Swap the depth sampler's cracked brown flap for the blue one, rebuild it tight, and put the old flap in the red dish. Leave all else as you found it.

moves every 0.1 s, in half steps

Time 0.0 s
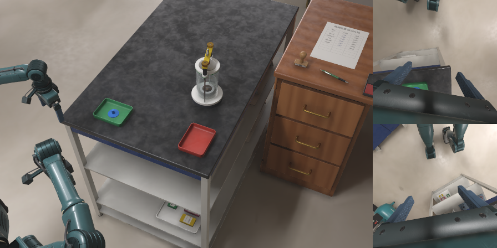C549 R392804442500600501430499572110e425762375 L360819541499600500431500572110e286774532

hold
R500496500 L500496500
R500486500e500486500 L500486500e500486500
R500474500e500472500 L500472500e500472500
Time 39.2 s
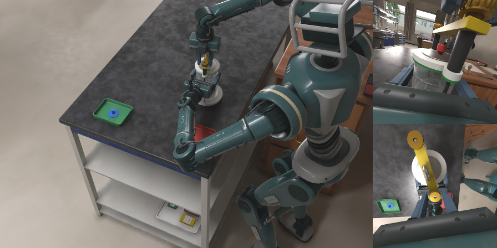C549 R507793578500600500592500461034e579727598 L513818595541499591591499459089e491800473

R502500499500608500500
R500500500500566500500
R500500500500514500482
R500500500500454500500
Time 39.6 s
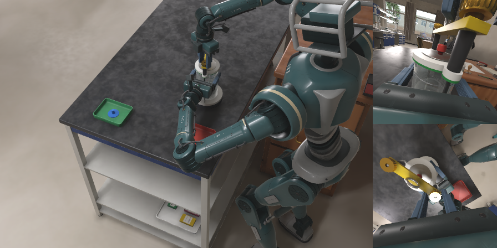C549 R507793578500600500562500422032e580724594 L513818595541499591591499459089e491801473

R500500500499406498500
R500500500499386498500
R500500500500384500500
R500500500500384500500
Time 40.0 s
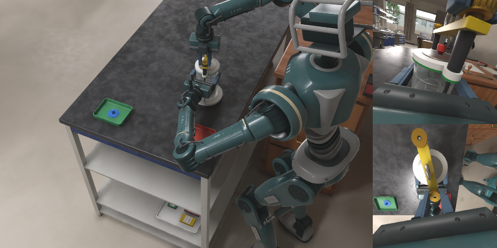C549 R507792578500600500599500489024e579728598 L513818595541499591591499459089e491801472

R500500500499382498500
R500500500499382498500
R500500500499382498500
R501500502499384498500
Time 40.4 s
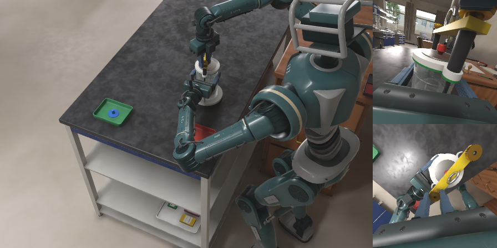C549 R507792578500600501570500572024e578733602 L513818595541499591591499459089e491801473

R501500502497384500500e499512511
R501500502497384500500
R501500502500382500500
R501500502500382500500
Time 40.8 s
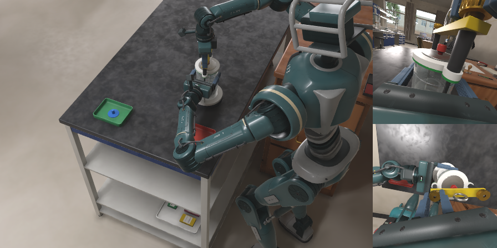C549 R507792578500600500488500599024e578736604 L513818595541499591591499459089e491800473

R501500502499384498500
R501500502499384498500
R501500502499384498500
R501500502499382498500
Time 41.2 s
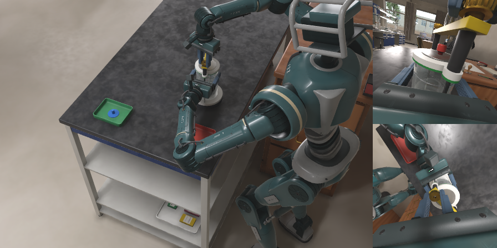C549 R507792578500600501415500553024e577740606 L513818595541499591591499459089e491800473

R501500502499382498500
R501500502499384498500
R501500502499384498500
R501500502499382498500e498508501
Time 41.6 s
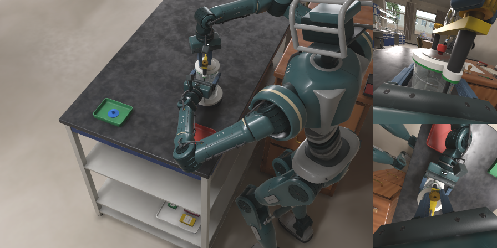C549 R507792578500600500406500467024e576744607 L513818595541499591591499459089e491800473

R500500503499382498500
R500500503500384500500
R500500503500392500500
R498500501500432500500
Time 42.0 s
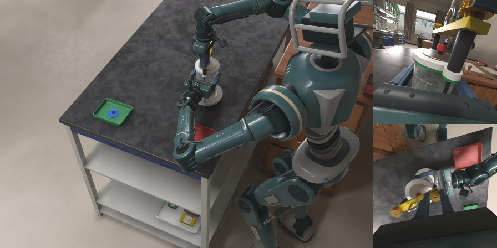C549 R507792578500600500465500406024e576746608 L513818595541499591591499459089e491801473

R498500501500484500510
R498500501500546500500
R500500500500596500500
R502500499502614499500
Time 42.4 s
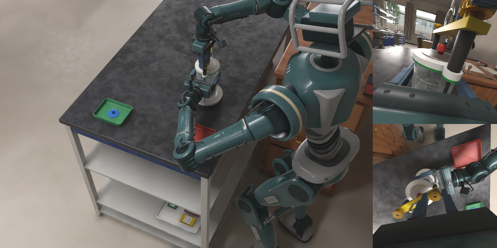C549 R507792578500600500441500419034e576746608 L513818595541499591591499459089e491801472

R500500500503616500500e503482495
R499500498501618502500
R500500500501618502500
R500500500500616500500
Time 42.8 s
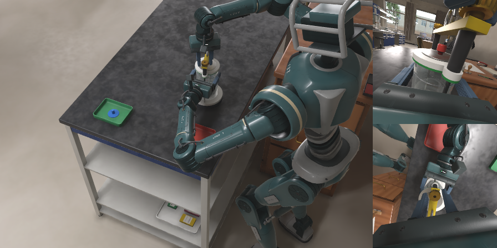C549 R507792579500600501400500496034e577742607 L513818595541499591591499459089e491801473

R500500497500616500500
R500500500501618502500
R500500500501618502500
R500500500500616500500e504480492
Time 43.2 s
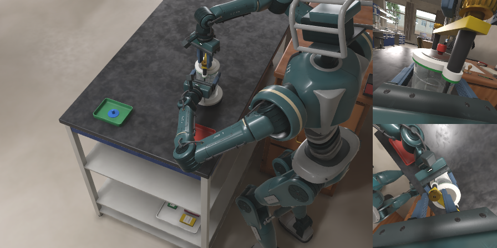C549 R507792578500600500434500575034e577740606 L513818595541499591591499459089e491800473

R500500500500616500500
R500500500503618500500
R500498500503618500500
R500498500500616500500
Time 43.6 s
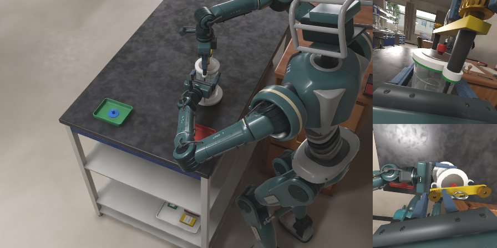C549 R507792578500600501518499598034e578736604 L513818595541499591591499459089e491801473

R500500500500616500500
R502500499501616502500
R500500500501618502500e504476486
R500500500500618500500
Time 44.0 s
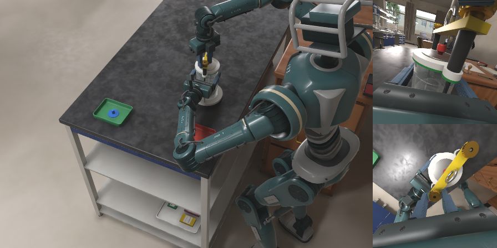C549 R507792578500600500588500548034e579731602 L513818595541499591591499459089e491800473

R500500500502616499500
R500500500502616499500
R500500500501616502500
R500500500501616502500
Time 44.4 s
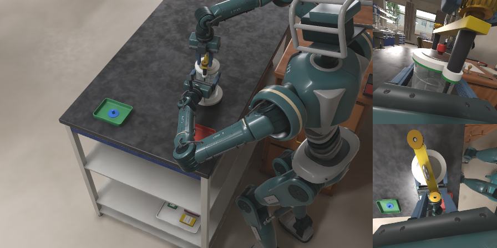C549 R507792578500600500592500462034e579727598 L513818595541499591591499459089e491800473

R500500500500610500500
R500498500500568500500
R500500500500522500500
hold
